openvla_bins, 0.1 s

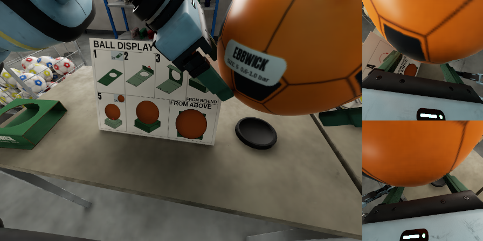R 241 -40 210, -44 12 89, 62 -67 40, 98. L 67 -88 245, 67 40 63, 0 84 -55, 98. Base. Camera 1203, 0 -68 -74

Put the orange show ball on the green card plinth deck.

113 127 133 129 124 124 227 112 130 130 128 125 124 228 128 128 128
